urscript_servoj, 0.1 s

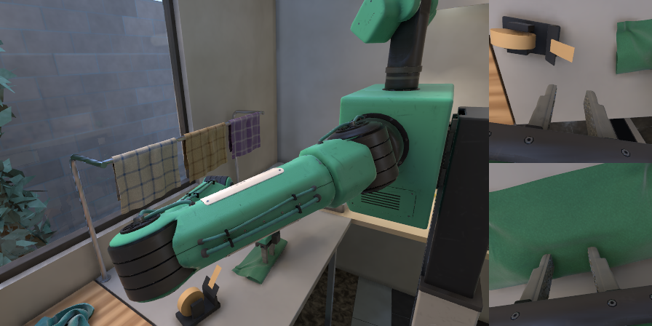R joints 31 11 -69 94 33 -96 66, 423 33 24, -1 -1 -100, 4 -100 1, 43. L joints 69 62 -91 126 71 -80 52, 433 271 202, 0 -1 -100, -23 -97 1, 35. Torso joints 793. Base. Camera -40 773 730, 56 -75 -34, -81 -58 -5
servoj([0.5368, 0.1918, -1.2064, 1.6475, 0.5700, -1.6705, 1.1606]) # right
rq_move(155) # right
servoj([1.2105, 1.0827, -1.5854, 2.1951, 1.2381, -1.3982, 0.9088]) # left
rq_move(175) # left
set_torso([0.793])
set_base([0.000, 0.000, 0.0000])

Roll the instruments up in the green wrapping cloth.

servoj([0.5242, 0.1963, -1.2126, 1.6655, 0.5624, -1.6771, 1.1723]) # right
set_base([0.000, 0.000, 0.0004])
